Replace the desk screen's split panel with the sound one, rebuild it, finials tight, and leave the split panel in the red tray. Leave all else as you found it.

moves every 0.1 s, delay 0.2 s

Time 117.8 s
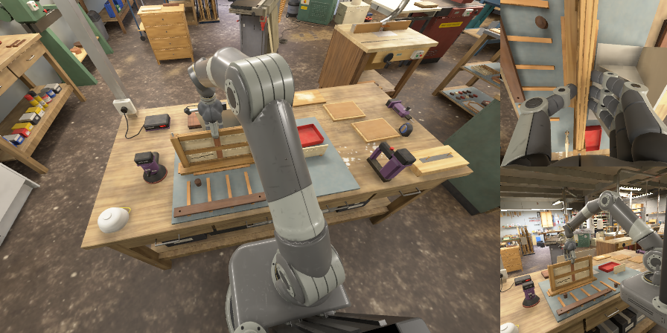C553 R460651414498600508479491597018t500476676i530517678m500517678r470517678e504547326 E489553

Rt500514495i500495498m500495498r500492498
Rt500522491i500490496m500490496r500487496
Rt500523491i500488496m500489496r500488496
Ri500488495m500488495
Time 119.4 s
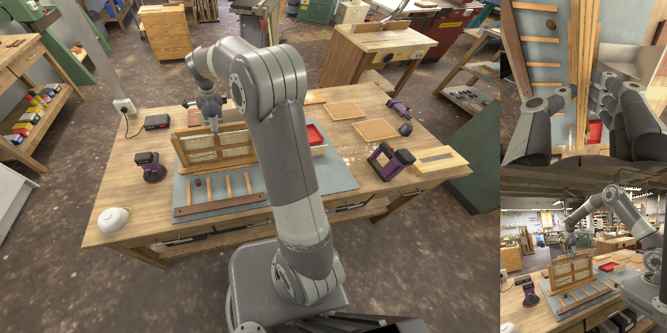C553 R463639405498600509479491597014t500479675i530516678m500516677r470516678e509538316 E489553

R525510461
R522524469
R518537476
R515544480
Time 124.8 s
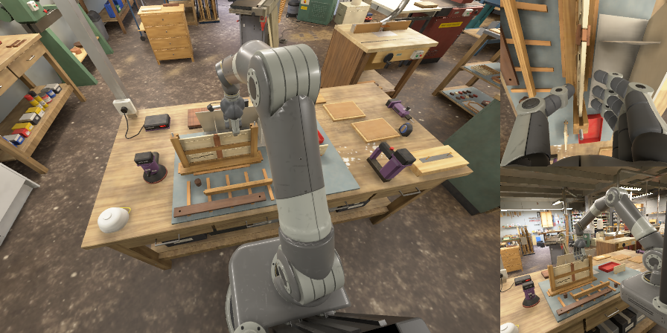C553 R482652418498599511480489597031t500472676i530526679m500526678r470526679e513543326 E489553

R500514500
R501506500
R501502499
hold
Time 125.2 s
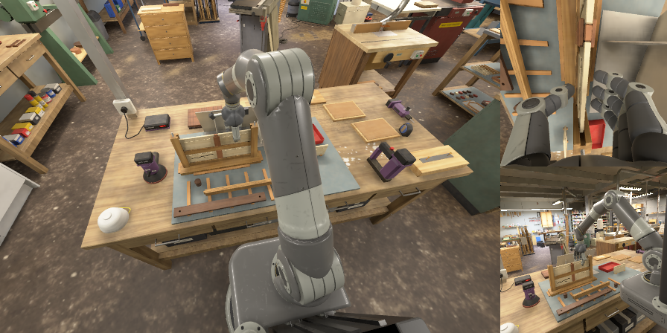C553 R482660418498599511480489597031t500472676i530526679m500526678r470526679e513545328 E489553

Rt500505500i500495500m500495500r500495500
Ri500494500m500494500r500494500
Rt500505500i500494500r500494500
Rt500505500i500494500m500494500r500494500
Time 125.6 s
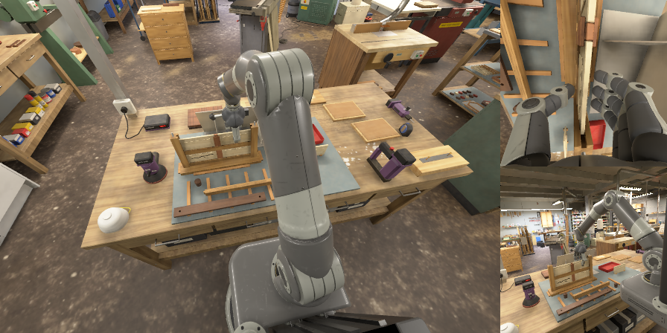C553 R482660418498599511480489597028t500473676i530524679m500524678r470524679e513545328 E489553

Rt500505500i500494500m500494500r500494500
Rt500505500i500494500m500494500r500494500
Rt500505500i500494500m500494500r500494500
Rt500505500i500494500m500494500r500494500
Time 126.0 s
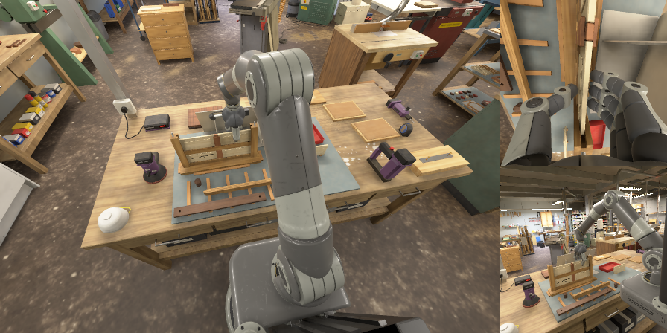C553 R482660418498599511480489597017t500478676i530518679m500518679r470518679e513545328 E489553

Rt500501499i500498499m500499499r500498499
Rt500508497i500496498m500496498r500496498
Rt500515493i500492496m500493496r500492496
R500500500t500520491i500490496m500490496r500490496
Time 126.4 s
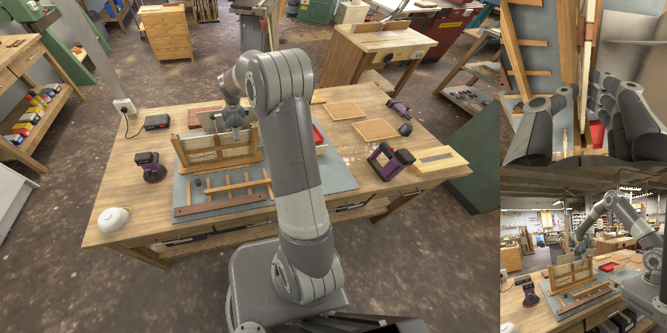C553 R482660418498599511480489597011t500480677i530514679m500514679r470514679e513545328 E489553

Ri500490496r500490496
Rr500490496
Ri500490496
hold
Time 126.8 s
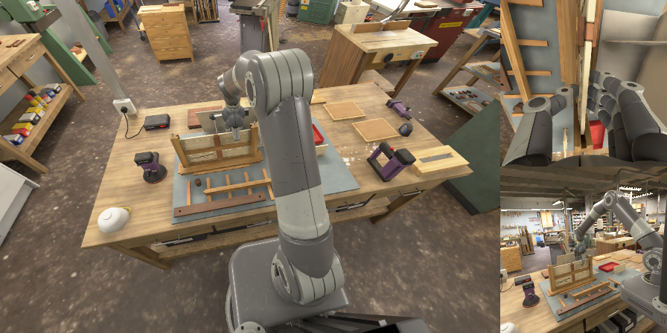C553 R482660418498599511480489597008t500482675i530514678m500514678r470514678e513545328 E489553

hold
R500494500
R500486500
R500475500
R500465500
R500459499
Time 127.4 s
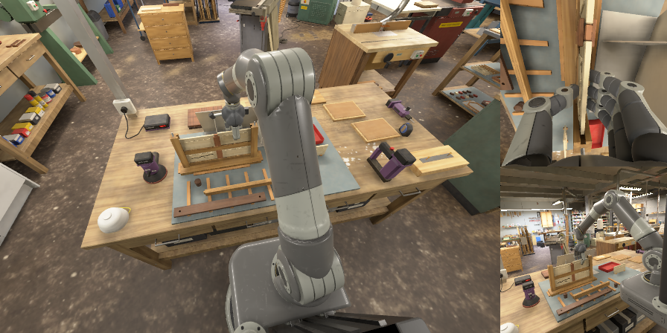C553 R482656418498599511480489597008t500482675i530513678m500514678r470514678e513544326 E489553

R500456499
R501459499500500500500
R503465496
R510479486
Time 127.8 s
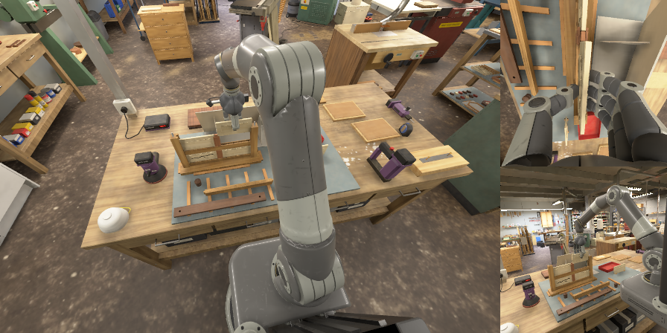C553 R482641418498599511480489597008t500482675i530513678m500514678r470514678e515540322 E489553

R518491475
R529497469
R539499469
R546503473
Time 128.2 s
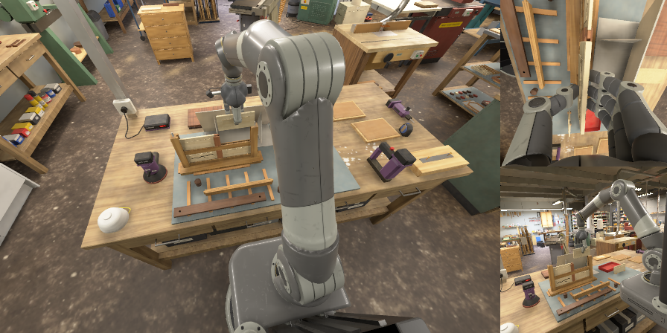C553 R488631410498599512479488597008t500482675i530513678m500514678r470514678e520533310 E489553

R549508478
R544520483
R537533485
R530542488
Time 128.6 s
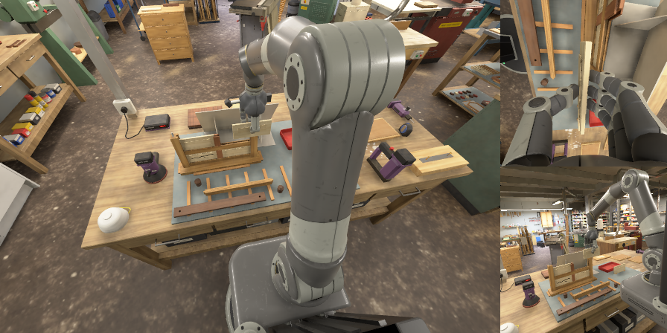C553 R508633399497599512480488597008t500482675i530513678m500514678r470514678e527528301 E489553

R526546490
R525547491
R524547490
R524547490
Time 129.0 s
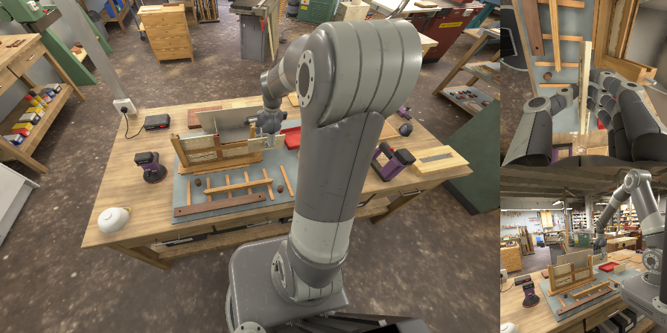C553 R521652394497599511480489597008t500482675i530513678m500514678r470514678e529529305 E489553

R523547490
R519546492
R514543494
R507536497
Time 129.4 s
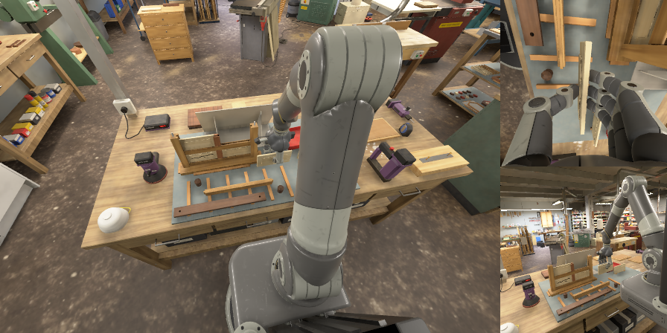C553 R530671390498599511480489597008t500482675i530513678m500514678r470514678e531533313 E489553

R502529499
R500520499
R500512499t500514494i500492497m500493497r500492497
R500505500t500505498i500497499m500498499r500497499
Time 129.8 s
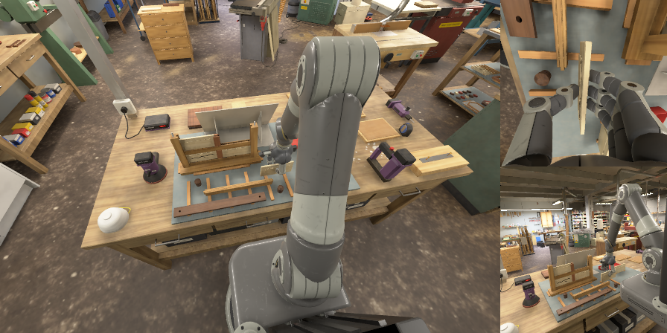C553 R534688389498599511480489597008t500482675i530513678m500514678r470514678e533539323 E489553

R500501500t500499500i500501500m500501500r500501500
Rt500498500i500502500m500502500r500502500
Rt500497500i500503500m500503500r500503500
Rt500496500i500504500m500504500r500504500
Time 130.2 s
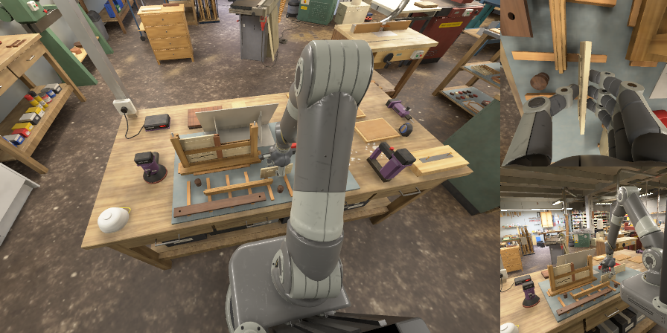C553 R534691389498599511480489597011t500480676i530515678m500515678r470515678e533541326 E489553

Rt500490500i500511500m500510500r500511500
Rt500493500
Ri500507500r500507500
Rt500499500
hold
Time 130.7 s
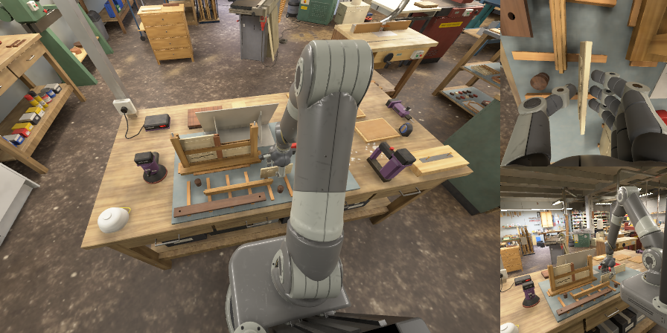C553 R534691389498599511480489597026t500473676i530523678m500523678r470523678e533541326 E489553

hold
R500492500
R500483500
R498472500
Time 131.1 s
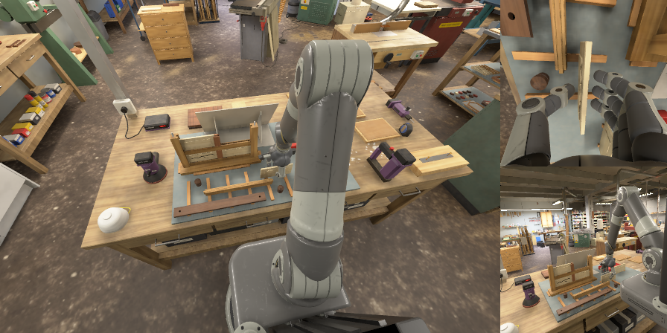C553 R534690389498599511480489597031t500472676i530526678m500526678r470526678e533540324 E489553

R495464501
R484462504
R471464506
R463465507
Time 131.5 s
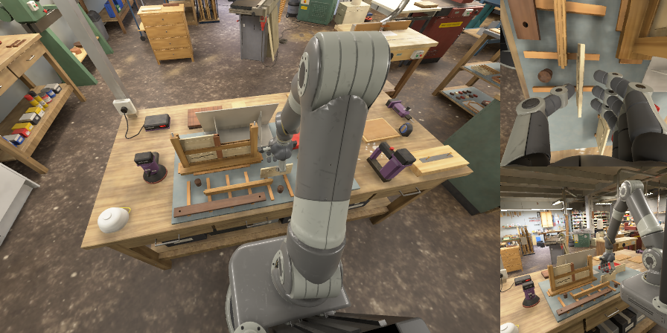C553 R532677389498599512480488597031t500472676i530526678m500526678r470526678e532535317 E489553

R460465508
R461464508
R460465509
R457468509
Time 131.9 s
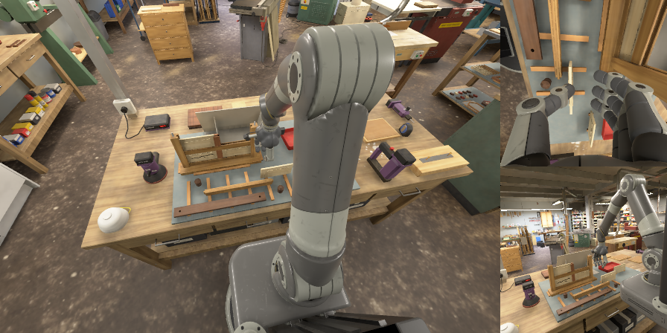C553 R514660393498599511480488597031t500472676i530526678m500526678r470526678e526530307 E489553

R455473509
R452481510
R449490511
R447497512
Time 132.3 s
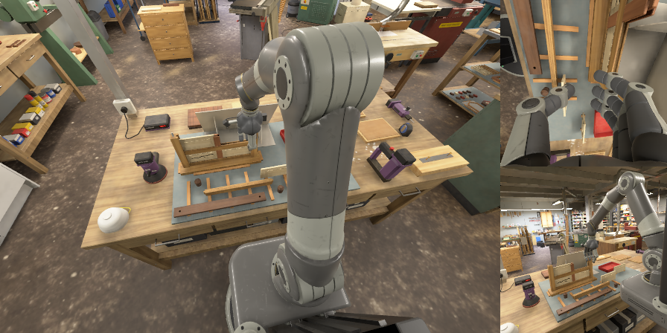C553 R494648397498599511480489597031t500472676i530526678m500526678r470526678e521531307 E489553

R447500511
R447501511
R447501511
R447501511
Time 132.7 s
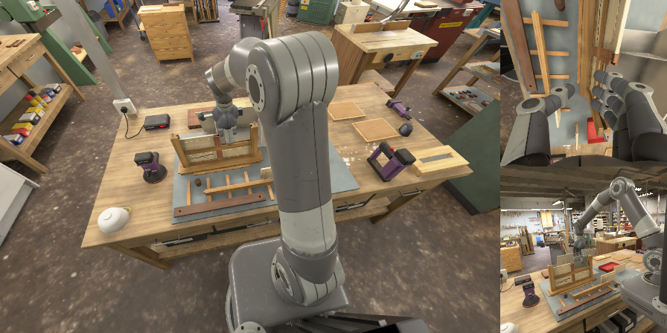C553 R474647401498599511480489597031t500472676i530526678m500526678r470526678e514534312 E489553

R447501511
R451501510
R456501509
R467500507
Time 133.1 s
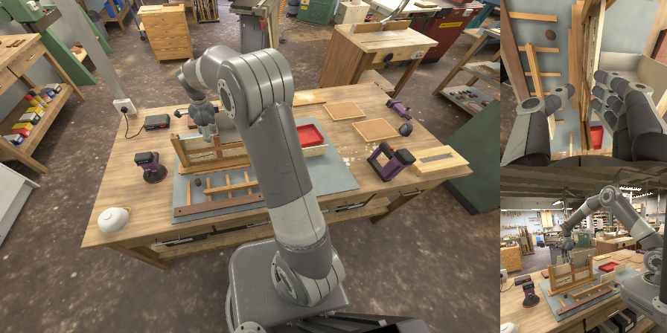C553 R451647406498599511480489597031t500472676i530526678m500526678r470526678e503542319 E489553

R479500505
R491500502
hold
hold
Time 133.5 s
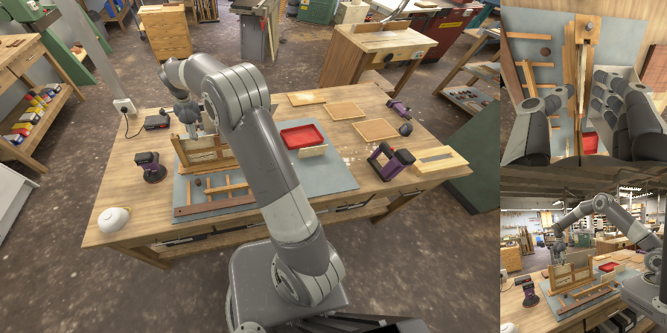C553 R438647409498599511480489597031t500472676i530526678m500526678r470526678e494550324 E489553

R500506500
R500514500
R500523500
R500526500
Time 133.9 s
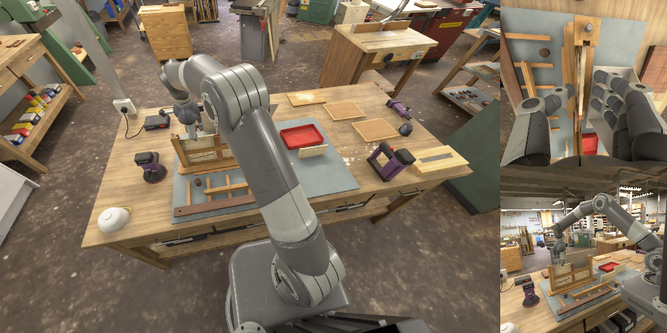C553 R437650409498599511480489597031t500472676i530526678m500526678r470526678e494551325 E489553

R501522500
R501515500
R500507500
hold
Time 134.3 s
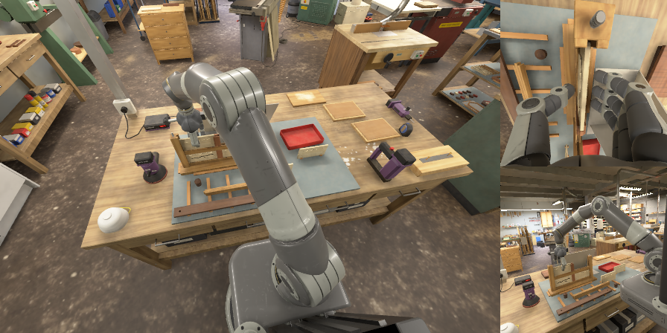C553 R438660409498599511480489597031t500472676i530526678m500526678r470526678e492553327 E489553

hold
Rt500504500i500495500m500496500r500495500
Rt500505500i500494500m500495500r500494500
Rt500505500m500495500
Rt500505500i500494500m500495500r500494500
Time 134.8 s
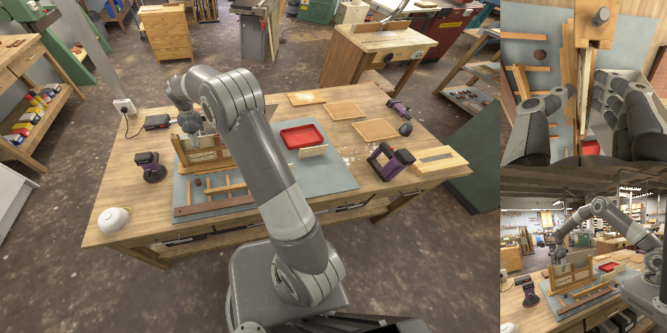C553 R437660409498599511480489597028t500473676i530524678m500524678r470524678e492554327 E489553

Rt500505500i500494500m500495500r500494500
Rt500505500i500494500m500495500r500494500
Rt500505500i500494500m500495500r500494500
Rt500505500i500494500m500495500r500494500
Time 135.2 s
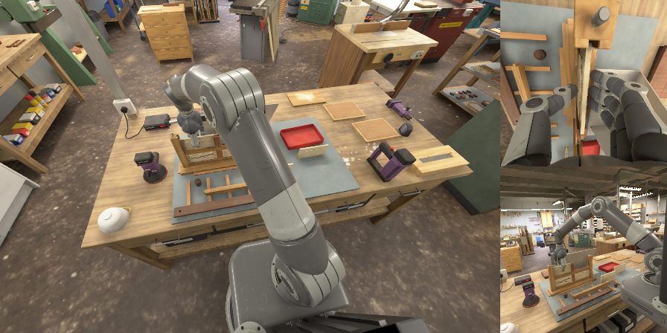C553 R437660409498599511480489597018t500478676i530518679m500519678r470518679e492554327 E489553

Rt500499500i500499499m500495500r500499499
Rm500498500
Rt500508497i500494498m500497499r500494498
Rt500516494i500490497m500494497r500491497
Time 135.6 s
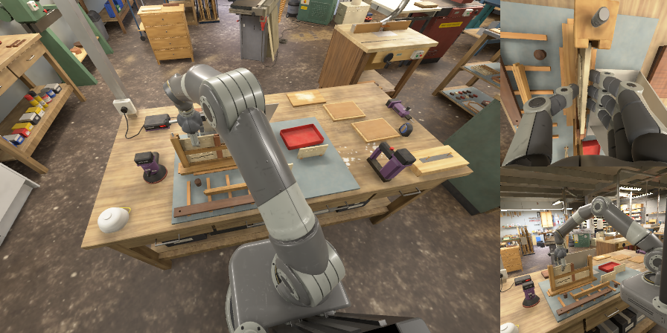C553 R437660409498599511480489597011t500480677i530514679m500514679r470514679e492553327 E489553

Rt500522491i500488496m500491496r500488496
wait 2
R501494500m500491496
R501487500
R500475500
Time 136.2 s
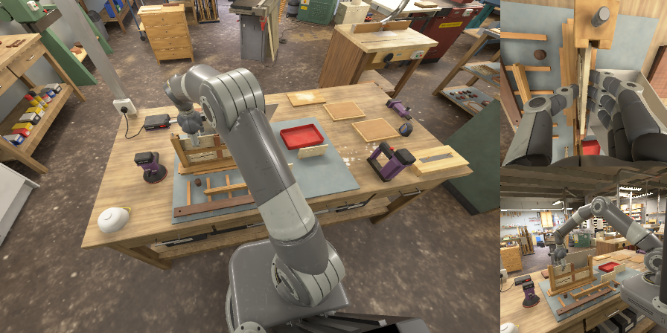C553 R438660409498599511480489597008t500482676i530513678m500513678r470513678e492553327 E489553

R500466499
R500460499
R500457500
R500459499
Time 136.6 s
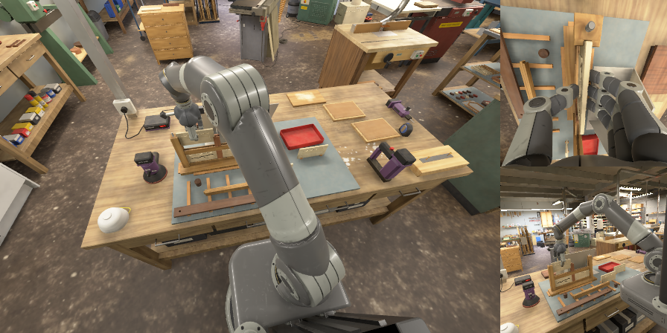C553 R438649409498599511480488597008t500482676i530513678m500513678r470513678e494551325 E489553

R500464496
R500477485
R499490472
R498499458
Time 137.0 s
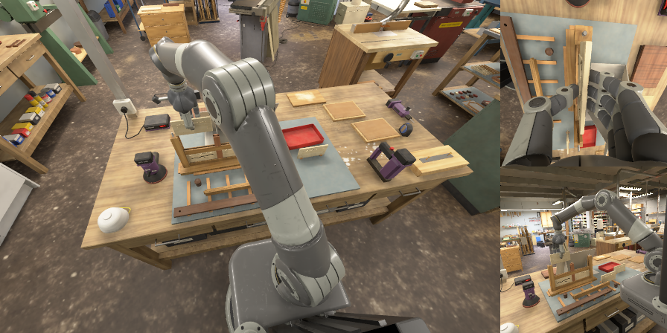C553 R438632407497599511480488597008t500482676i530513678m500513678r470513678e496547321 E489553

R498504451
R499515452
R499528459
R499541470
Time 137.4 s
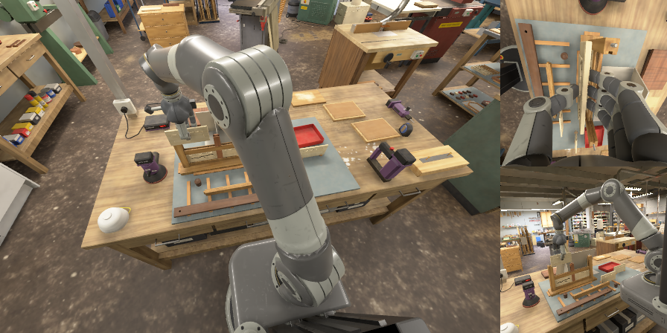C553 R437634387497599512480488597008t500481676i530513678m500513678r470513678e500536307 E489553

R499548479
R500551484
R500551485
R500551484
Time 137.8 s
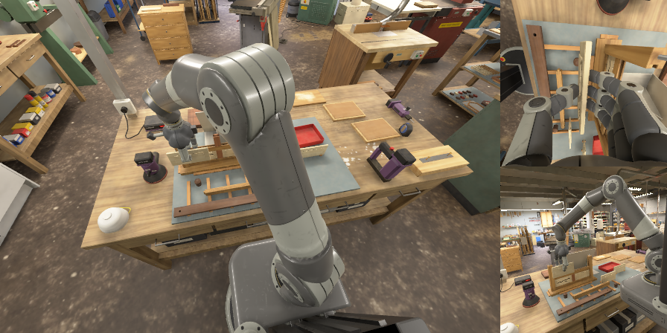C553 R436651377498599511480488597008t500482676i530513678m500513678r470513678e499536305 E489553

R499549484
R500547488
R501543492
R501536495
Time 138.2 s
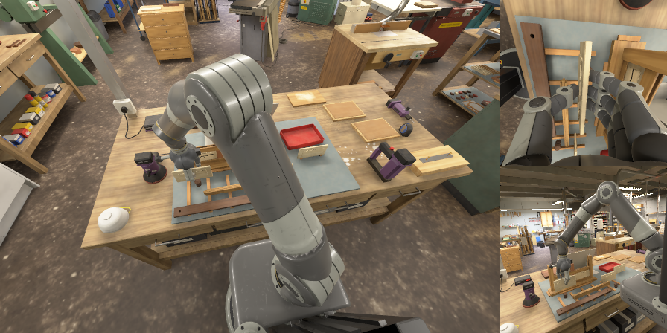C553 R436674370498599511480489597008t500482676i530513678m500513678r470513678e493541309 E489553

R500529498
R500519500
R500511501t500515494i500491497m500493497r500492497
R500504500t500505498i500497499m500498499r500497499
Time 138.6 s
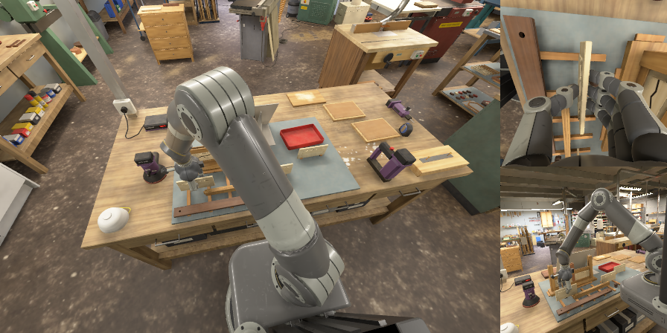C553 R436689368498599511480489597008t500482676i530513678m500513678r470513678e487547314 E489553

Rt500499500i500501500m500501500r500501500
Rt500498500i500502500m500502500r500502500
Rt500497500i500503500m500503500r500503500
Rt500496500i500504500m500504500r500504500
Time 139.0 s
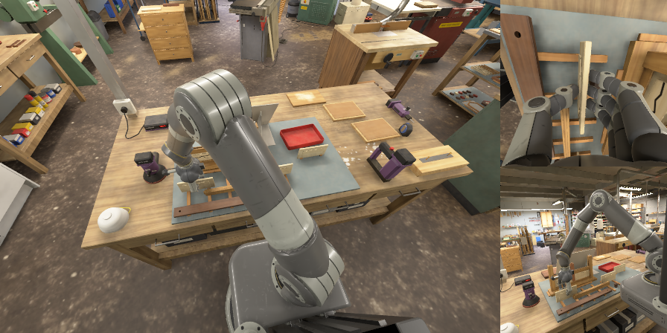C553 R436691368498599511480489597012t500479676i530515679m500515678r470515679e486549315 E489553

Rt500490500i500512500m500510500r500511500
Rt500493500i500510500
Rt500496500m500507500
hold
hold
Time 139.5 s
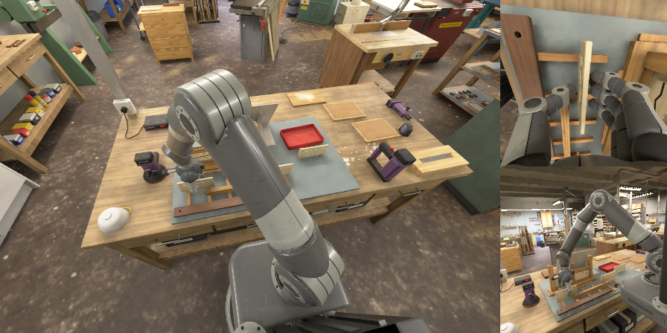C553 R436691368498599511480489597028t500472676i530525679m500524678r470524678e486549315 E489553

hold
R500494500
R500486500e508493498
R501474501
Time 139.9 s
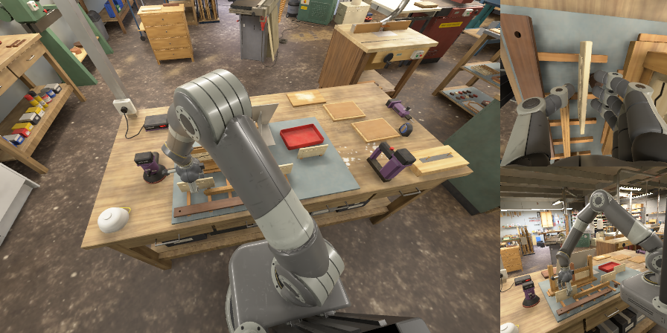C553 R436691368498599511480489597031t500472676i530526679m500526678r470526679e486549315 E489553

R502464503t500498500i500502500m500503500r500502500
R505458509
R509456516
R511456521499500500500
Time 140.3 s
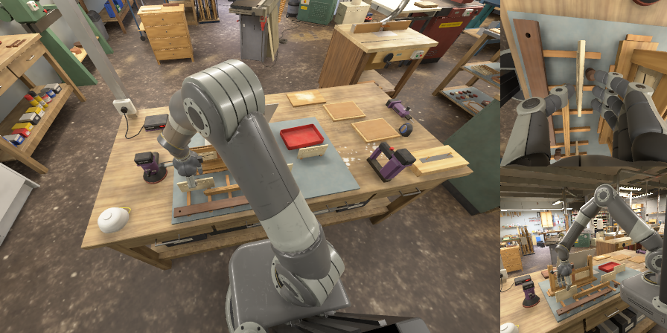C553 R437676370497599512480488597033t500471676i530527679m500527678r470527679e493542311 E489553

R512457523
R513459525499500499500
R514462527
R517470533
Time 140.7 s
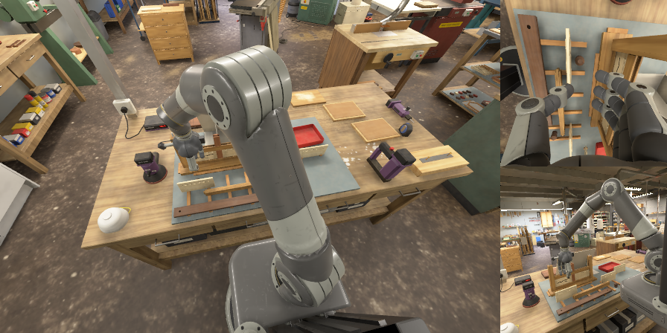C553 R441659379497599511480489597035t500470676i530528679m500529678r470528679e499538309 E489553

R520480539499500500500
R523491543
R523499544
R521502541
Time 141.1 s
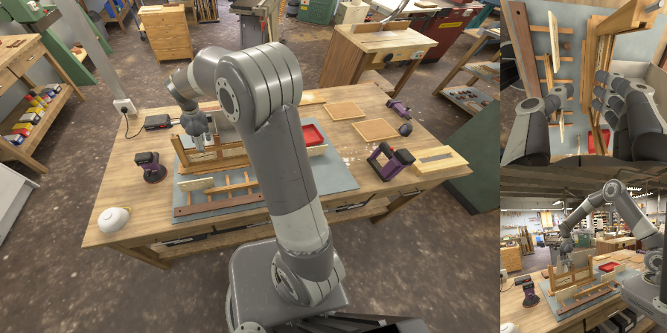C553 R451647396498600509479490597035t500470676i530528679m500529678r470528679e504539315 E489553

R519501536500500500500
R514501526
R509501516500500500500
R504500507
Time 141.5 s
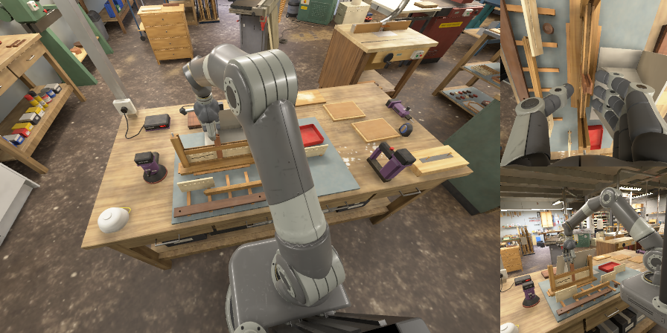C553 R459647411498600509479491597035t500470676i530528679m500529678r470528679e505545324 E489553

hold
hold
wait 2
R500507500
R500515500
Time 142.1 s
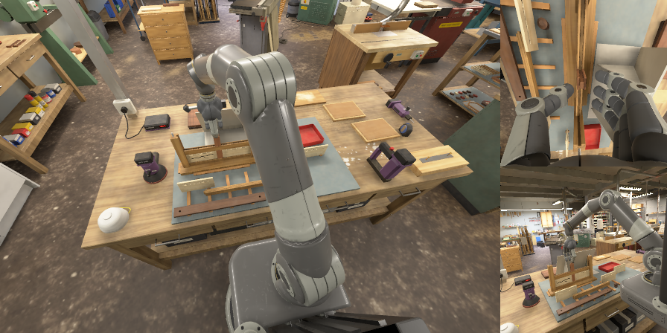C553 R460648413498600509479491597035t500470676i530528679m500529678r470528679e505546325 E489553

R500524500
R500529500
R501532500
R501532500
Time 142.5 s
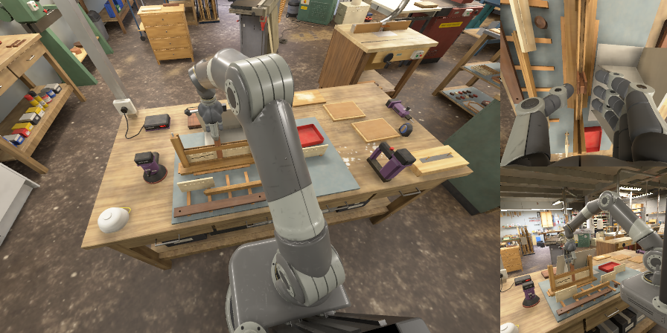C553 R460654413498600508479491597035t500470676i530528679m500529678r470528679e504547327 E489553

R501531500
R500529500
R500522500
R500514499
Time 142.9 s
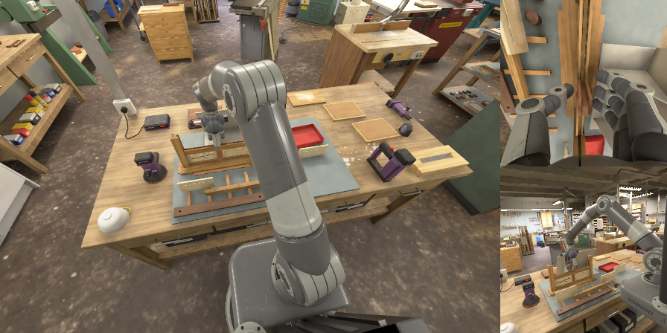C553 R460668413498600508479492597035t500470676i530528679m500529678r470528679e502552331 E489553

R501506499
hold
R500500500
Rt500505500i500494500m500495500r500495500
